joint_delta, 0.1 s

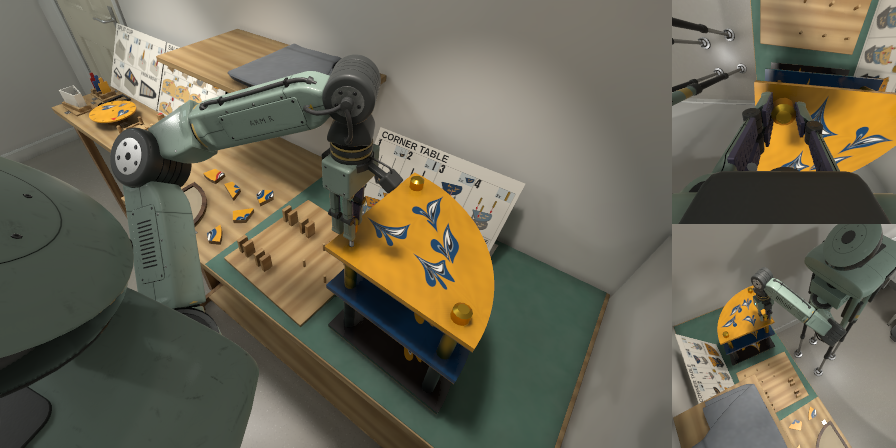R joints -47 124 54 105 -134 -109 -155, 545 -130 1145, 2 -1 -100, 98 -21 2, 28. Torso joints 612. Base. Camera 116 -299 1604, 64 29 -71, 41 -91 0

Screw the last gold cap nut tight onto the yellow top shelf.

R511500504516487508412473 B500500500
